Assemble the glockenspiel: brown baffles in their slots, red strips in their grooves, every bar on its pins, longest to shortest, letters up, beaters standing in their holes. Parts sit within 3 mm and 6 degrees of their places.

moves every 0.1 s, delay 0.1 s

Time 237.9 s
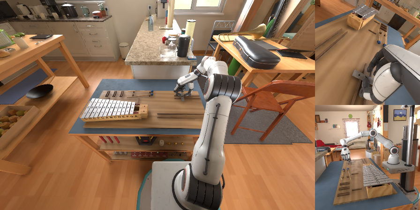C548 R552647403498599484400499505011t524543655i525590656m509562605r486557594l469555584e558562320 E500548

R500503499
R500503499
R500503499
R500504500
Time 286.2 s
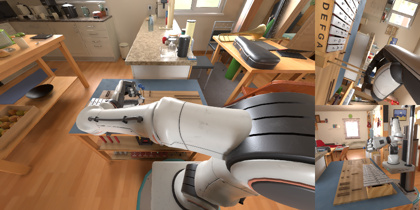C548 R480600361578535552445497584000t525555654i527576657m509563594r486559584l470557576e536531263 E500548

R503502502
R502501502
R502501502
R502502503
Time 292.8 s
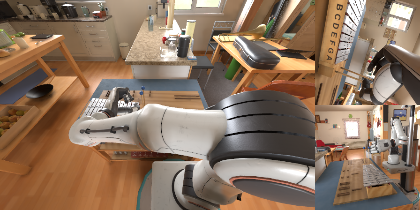C548 R471604355573539556441495581015t524541655i524593656m509562605r486557594l470556585e531531264 E500548

R507455506491489511500
R507459506490489511500
R507466506490488511500
R507476506490488510500
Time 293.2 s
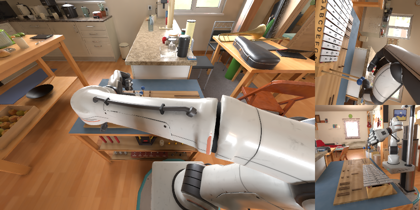C548 R473587358557557560429496570015t524541655i524593656m509562605r486557594l470556585e552532255 E500548

R507485506489489510500
R507493507489489509500
R507498507489489508500
R507501507489490508500
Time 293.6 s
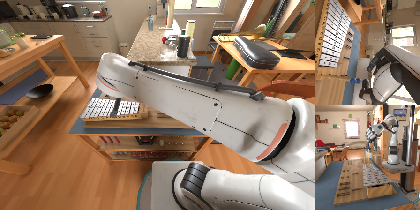C548 R474583361538572557418498558015t524541655i524593656m509562605r486557594l470556585e561535246 E500548

R506501507489490508500
R506502507489490507500
R507502508488490506500
R507503509487490506500
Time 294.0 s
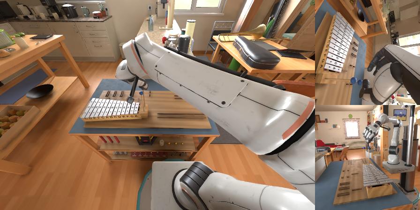C548 R476584363522584549411498545015t524541655i524593656m509562605r486557594l470556585e558535240 E500548

R506503509487490505500
R506504509486489505500
R506504509485489504500
R506504510486489503500
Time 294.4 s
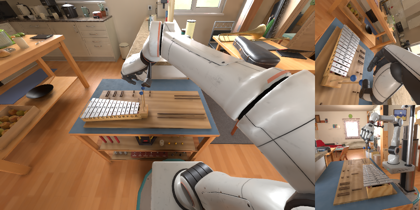C548 R478586366509594534404498529015t524541655i524593656m509562605r486557594l470556585e548533244 E500548

R505504510486489502500
R505505509485489502500
R505505509485489501500
R504505508486490500500
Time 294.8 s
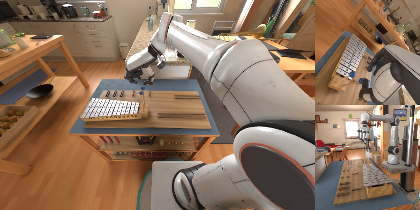C548 R479587369501599516401499512015t524541655i524593656m509562605r486557594l470556585e540531259 E500548

R503504506488493500500
R503504504491495499500
R502502501494497499500
hold
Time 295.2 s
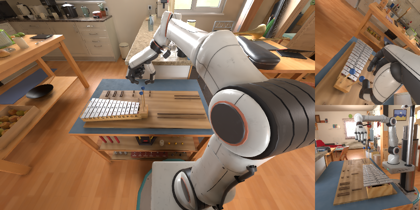C548 R480589371500600501400500502015t524541655i524593656m509562605r486557594l470556585e537532274 E500548

R501500499
hold
hold
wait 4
R500504498
